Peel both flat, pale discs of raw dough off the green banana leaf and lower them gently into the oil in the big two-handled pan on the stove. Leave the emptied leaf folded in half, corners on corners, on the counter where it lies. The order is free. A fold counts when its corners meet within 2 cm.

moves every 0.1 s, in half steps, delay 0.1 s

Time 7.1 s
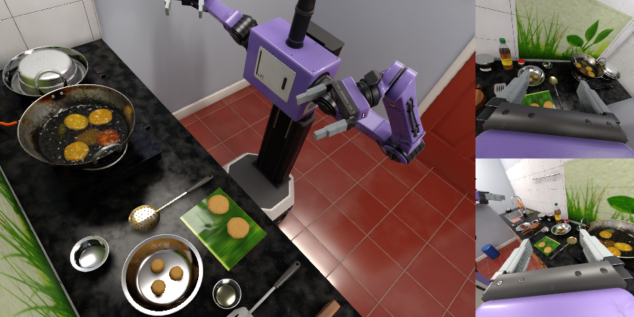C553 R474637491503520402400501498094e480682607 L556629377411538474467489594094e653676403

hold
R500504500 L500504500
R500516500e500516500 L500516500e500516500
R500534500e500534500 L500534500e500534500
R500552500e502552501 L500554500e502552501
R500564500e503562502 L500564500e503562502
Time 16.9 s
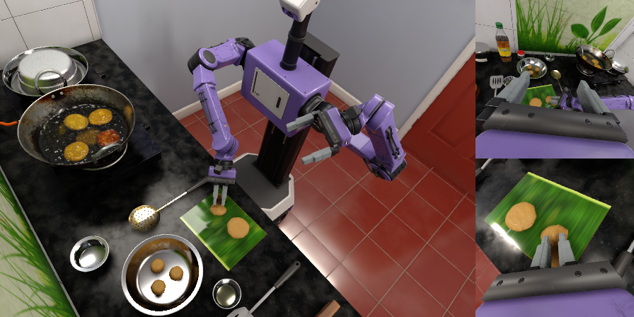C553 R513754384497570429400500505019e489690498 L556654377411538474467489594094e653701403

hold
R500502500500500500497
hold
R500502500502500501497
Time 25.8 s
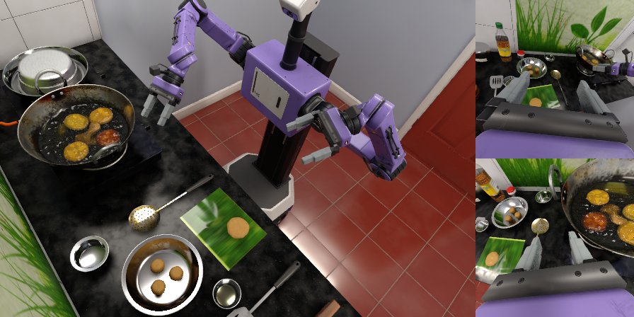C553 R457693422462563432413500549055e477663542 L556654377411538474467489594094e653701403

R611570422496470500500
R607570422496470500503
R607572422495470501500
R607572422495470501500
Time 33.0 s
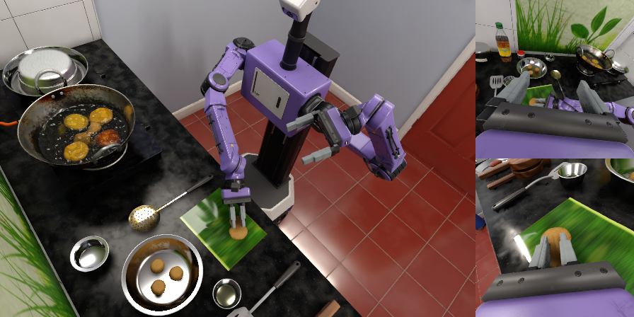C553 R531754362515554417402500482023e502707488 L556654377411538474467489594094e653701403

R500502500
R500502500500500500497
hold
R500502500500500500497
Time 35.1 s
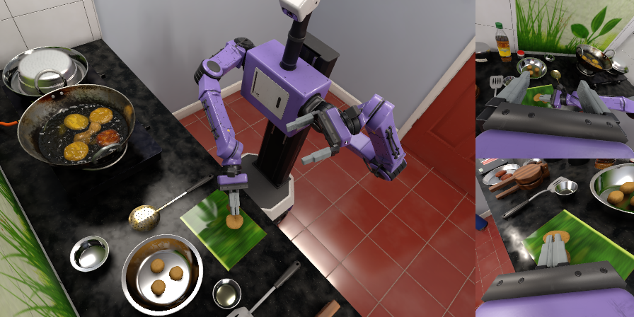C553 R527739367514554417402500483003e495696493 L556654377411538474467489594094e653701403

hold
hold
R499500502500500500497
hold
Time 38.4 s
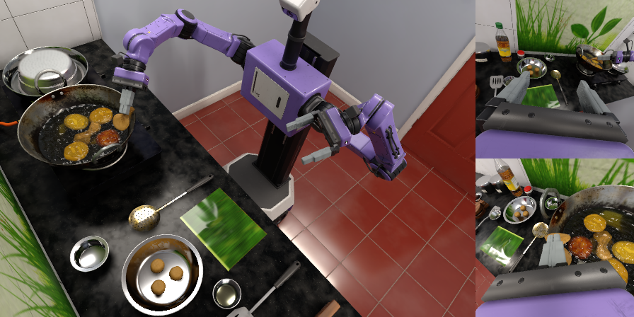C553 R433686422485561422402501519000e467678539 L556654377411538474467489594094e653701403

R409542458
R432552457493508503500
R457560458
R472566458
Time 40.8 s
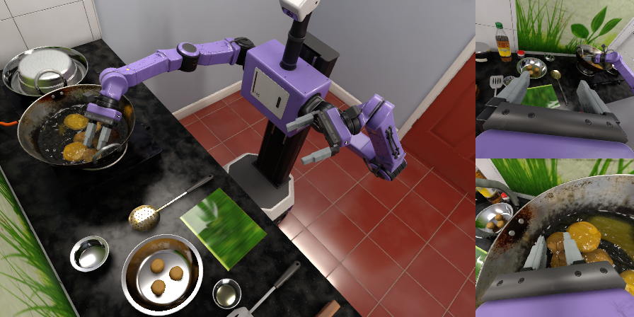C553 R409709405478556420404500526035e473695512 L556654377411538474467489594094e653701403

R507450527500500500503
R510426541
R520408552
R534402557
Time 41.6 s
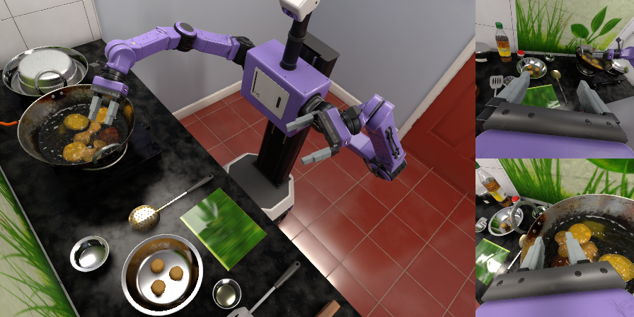C553 R417689416479556420403500525043e468683531 L556654377411538474467489594094e653701403

R646504536514484497504
R650524522514482497500
R643544501512476495503 L498510496502498497500
R634558482507468497500 L493526491504498493500
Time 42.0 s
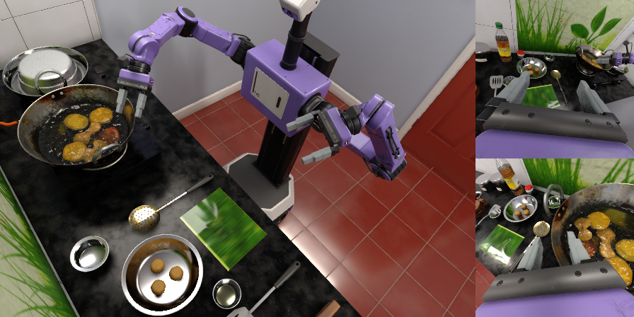C553 R436687422484560422402499519050e467676544 L556654377411538474467489594094e653701403

R619570464500460496503 L486550485507496483500
R607580449498454496500 L478578475513492475500
R597588439495454497500 L473600468517490468500
R588592434495454497500 L470616464519488465500
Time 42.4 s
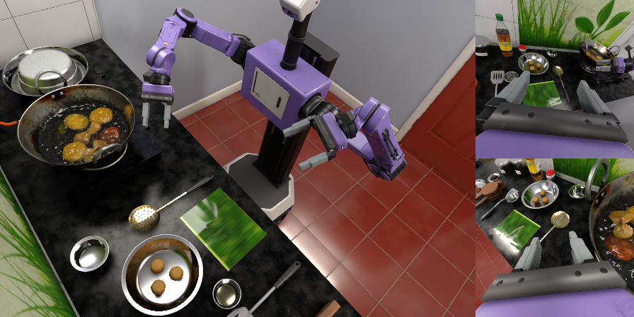C553 R459698419501563422400500499056e466679543 L555660375414544473465488593094e653701403

R583594431493456496505 L471622462521488461500
R579592430493458496500 L474624461519488460500
R579592430492460498500 L471624462519488460500
R578592432494460499500 L471622462519488460500
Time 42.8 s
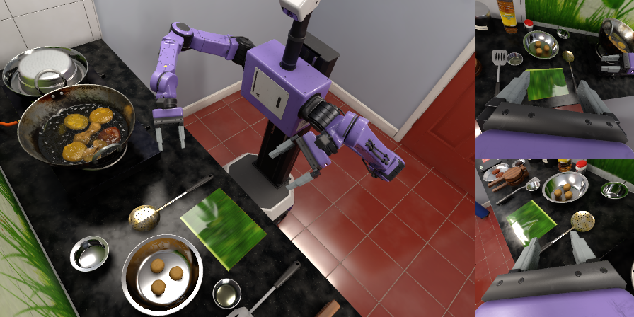C553 R472712408521561423403501475061e464689533 L550679369427563474456486589094e650700401

R578594432494460499504 L473622463521488461500
R578594432494458499500 L473622463522488459500
R578594432493458496503 L475622464521488461497
R577594434493460496500 L474620466519488460500
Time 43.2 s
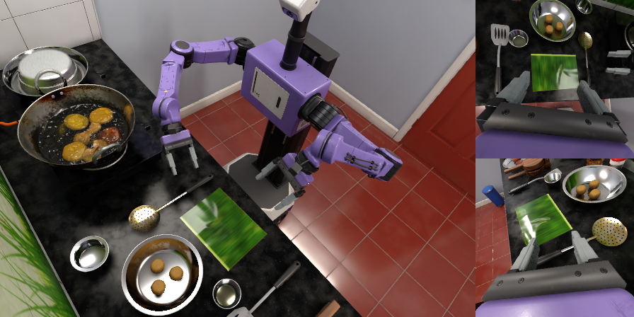C553 R485727397538558428411501454065e467701520 L546698364444580478448487584094e645696399

R572588438493462496500 L474620466519488460500
R565582445494466499500 L474618466519488460500
R551570458496472500500 L474618466519486460500
R534556474 L474616466519486460500
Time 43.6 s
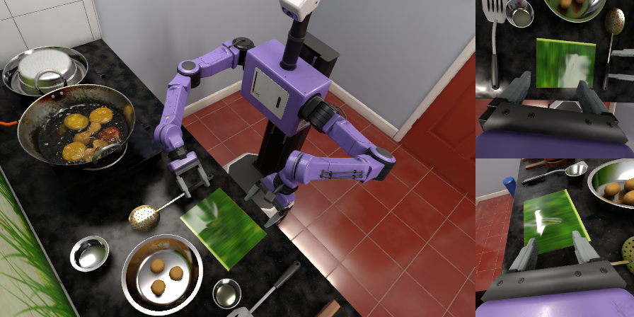C553 R496741386554555437423501436068e477712505 L541717358465592485440490579091e635692395

R518546485497490501503 L474614466518488462500
R509540493 L474612469518488462500
R504538498 L477600472517490468500
R501536498 L481582477514492473500
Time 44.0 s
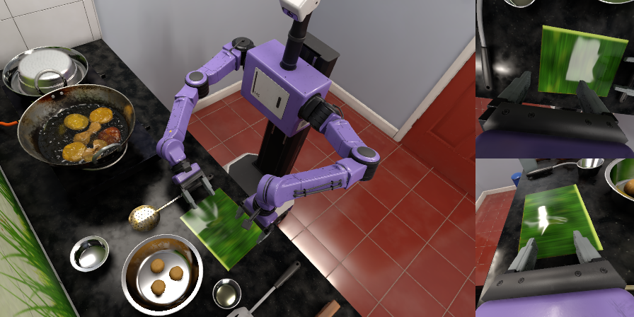C553 R500750383559554440429500430071e485717498 L537736352487599494433496574091e620689392

R501530498 L487556483508494482500
hold
hold
R501506503502502501497
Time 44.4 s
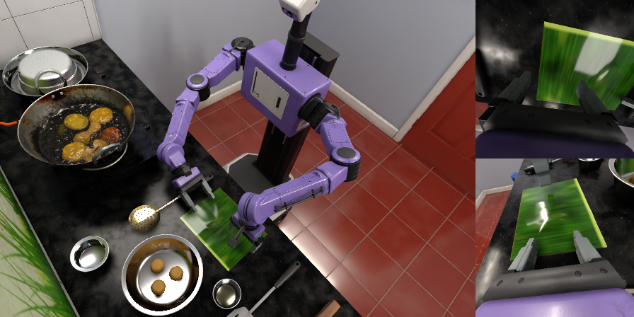C553 R501754382559554440429500429071e486719497 L535747349500600500430500571091e607690392

R500506500
hold
R498506499500500500500
hold
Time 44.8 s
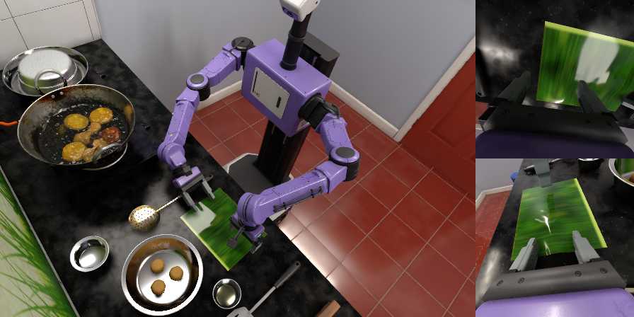C553 R501754383559554440429500430068e486719497 L535747349500600500430500571091e607690392

hold
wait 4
L498502496
hold
hold
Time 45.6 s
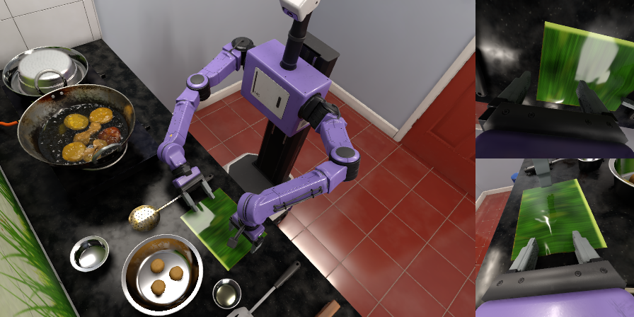C553 R501754383559554440429500430068e486719497 L535747349500600500430500571091e607690392

hold
hold
L499518502
L498536503e504524493
L498550503e502526492
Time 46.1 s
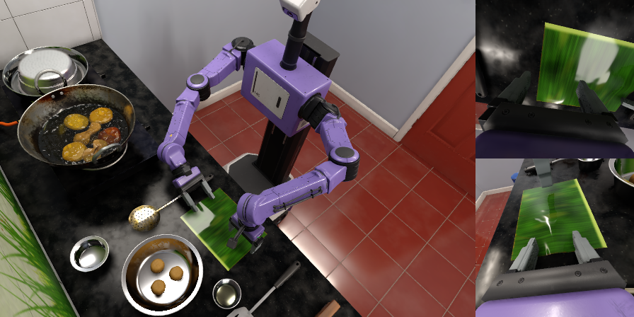C553 R501754383559554440429500430068e486719497 L534747349500600499430500571091e607690392

L497550501
L497544501
R498506499502500501503 L497536501500502500492
L495524504
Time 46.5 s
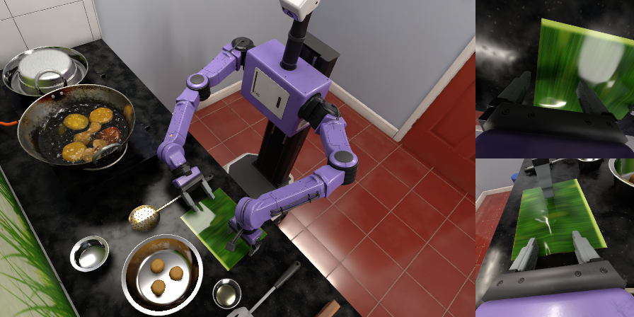C553 R501754383559554440429500430068e486719497 L534755349500600500430500571091e607694391

R500506500502500501497 L494512506500500500492
L490506508
L490506508
R498506499 L491506507
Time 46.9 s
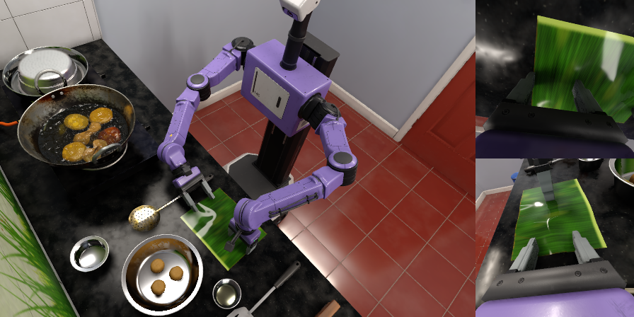C553 R501754383559554440429500430068e486719497 L534757350500600500430500571075e607695390

L495504504
L497496501
L498486499
R498506499502500501503 L498476499
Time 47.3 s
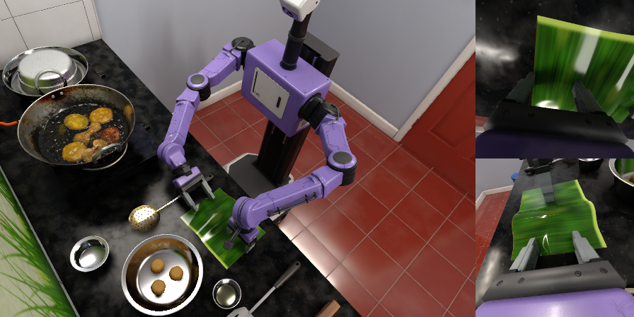C553 R501754383559554440429500430068e486719497 L533757351500600500430500571075e606695390

L500470500499502502500
L503476499492508509500
L504486500486516520500
L506494501479520527500
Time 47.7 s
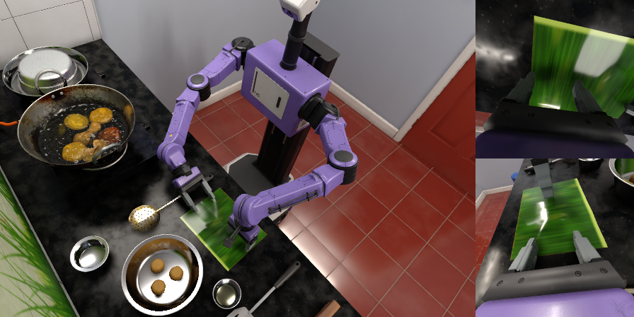C553 R501754383559554440429500430070e487719497 L532754351499600499430500572075e607693391

L506496501476524532500
L505498503473524533500
L503498502473524533500
L502498501472518535500
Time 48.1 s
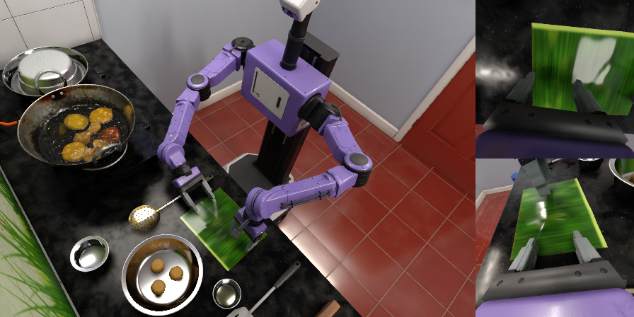C553 R501754383559554440429500430070e487719497 L534752352485598489439499579075e621696391

L500496500473510538500
L498496499473504542500
L496496500474502543500
L494496499474500543500
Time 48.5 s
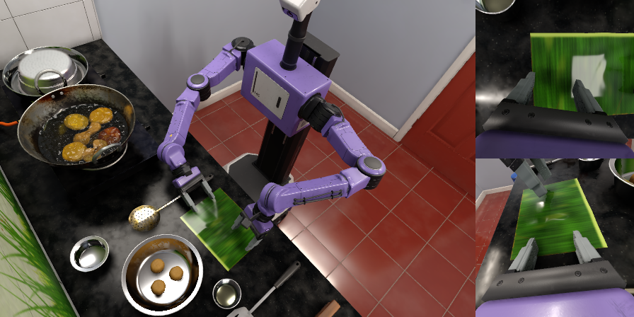C553 R501754383559554440429500430070e487719497 L534752352465591477446501584075e634701393

L494496499476498541500
L492494498479488532500
L489492498486476520500
L485490498492464509500
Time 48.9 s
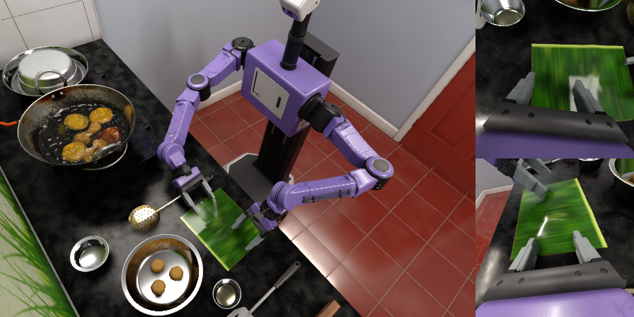C553 R501754383559554440429500430070e487719497 L533751352446576465446500584075e644707396

L485488498497460505500
L488490497499468502500
hold
hold
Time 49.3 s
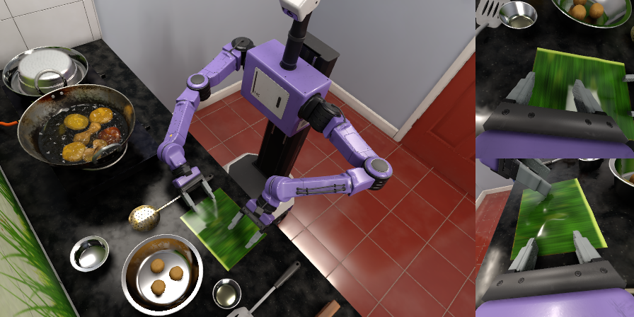C553 R501754383559554440429500430070e487719497 L531749351448571452432500573075e641705395

hold
hold
hold
L502502497505500496500
L503502495511500490500
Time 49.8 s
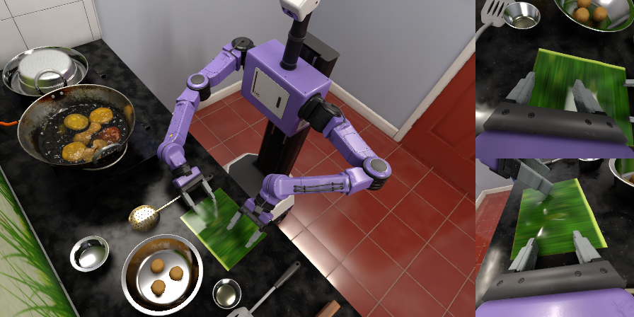C553 R501754383559554440429500430070e487719497 L531749351451571449428500569075e640705395

L504504493520502482500
L507504492529502475500
L510506492533504471500
L511504493537504469500
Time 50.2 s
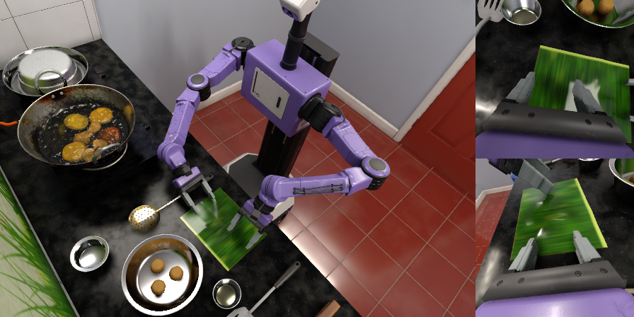C553 R501754383559554440429500430070e487719497 L532749350457578455428500569075e637703394

L511504493537504469500
L511502493537504469500
L511502493537504469500
L510504494537504469500
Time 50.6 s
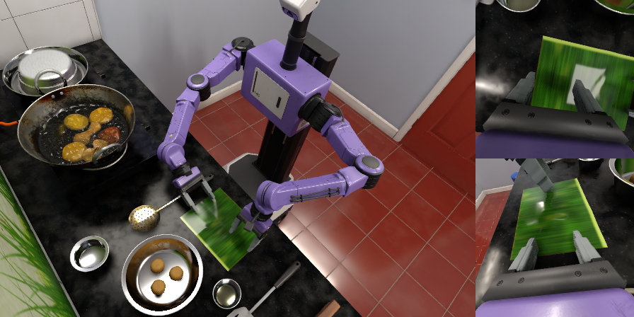C553 R501754383559554440429500430070e487719497 L533750349469590471429498571075e629698392

L510506494536502468500
L508512495534502469500
L504524498530502473500
L500534500522502478500
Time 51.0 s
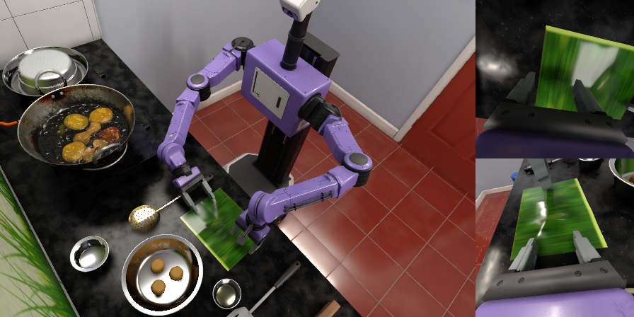C553 R501754383559554440429500430070e487719497 L535751348485598490430496571075e617694391

L500538500
L497534501507500492500
L496522502
L491512507
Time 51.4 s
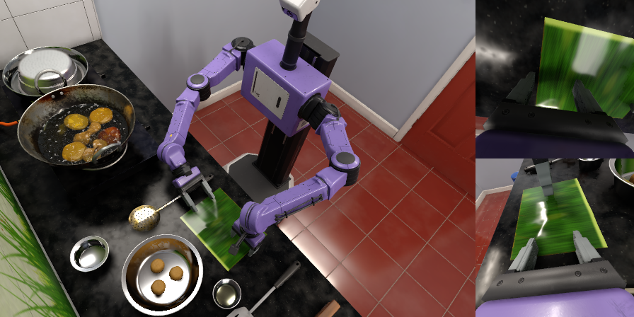C553 R501754383559554440429500430070e487719497 L535755348496600502430496572075e609695390

L489506510
L485506514
L484506516
L482506515
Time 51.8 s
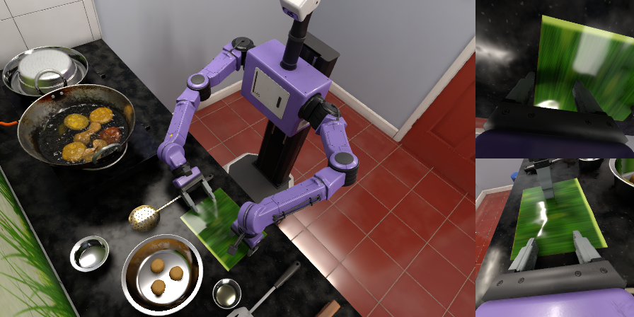C553 R501754383559554440429500430070e487719497 L535757349498600502430497571076e608695390

hold
hold
hold
hold
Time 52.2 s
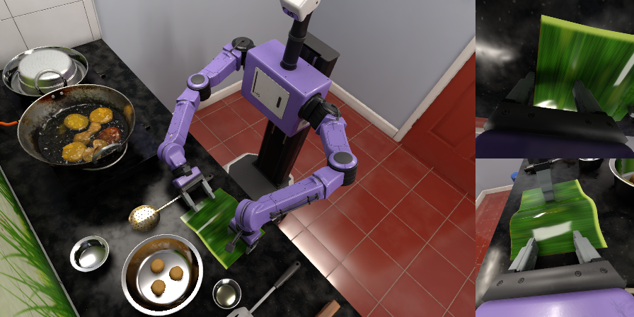C553 R501754383559554440429500430070e487719497 L533757351498600502430497571076e607695390

hold
L495496504
L493488503
L495480501
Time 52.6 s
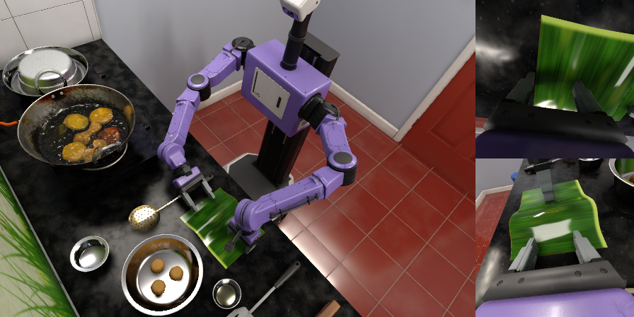C553 R501754383559554440429500430070e487719497 L533757351498600503430497571075e607695390

L498474499
L500472500498500499500
L499474502
L497482501
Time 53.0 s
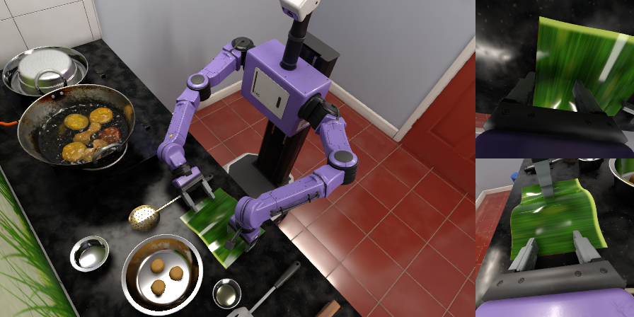C553 R501754383559554440429500430070e487719497 L532753351497600503430496571075e607693391

hold
hold
hold
hold
L500502500490504508500e530512497
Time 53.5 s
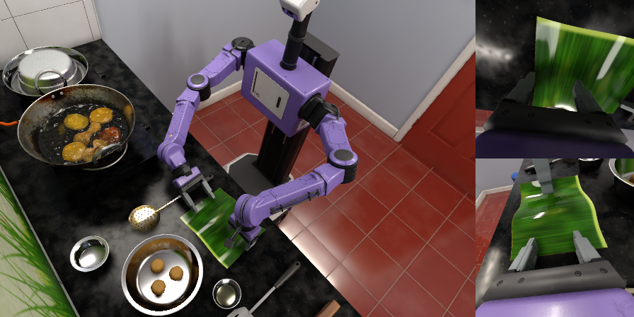C553 R501754383559554440429500430070e487719497 L532751351498600502430497571075e607692391

L503502499480508518500
L504502500473512526500
L504500500470512531500
L502500501469512533500
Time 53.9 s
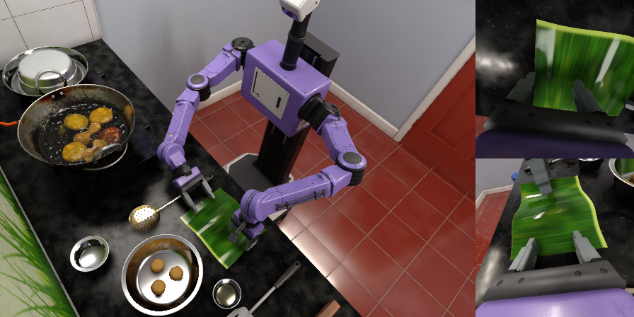C553 R501754383559554440429500430070e487719497 L533751351491599494433498574075e613694390

L499502502470512535500
L499500502470510535500
L500500500471510536500
L498500499471510536500
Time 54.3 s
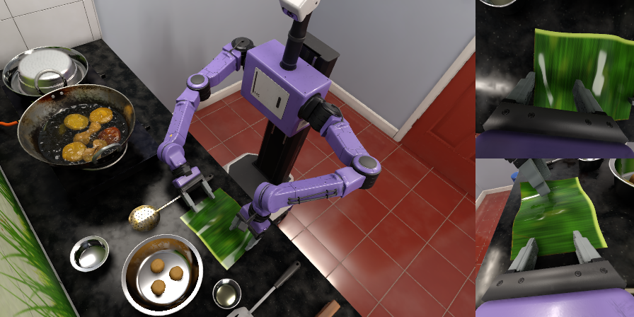C553 R501754383559554440429500430070e487719497 L533751352470592477438499579075e627699391

L498500499473510538500
L497498501473510538500
L497496501473508538500
L495494501478496529500
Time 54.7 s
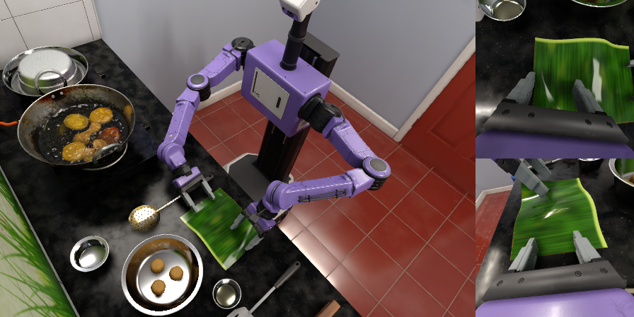C553 R501754383559554440429500430070e487719497 L533751352451580466443500582075e639704394

L491492499484482519500
L487488499492468509500
L485488498495464504500
L487490499499470502500
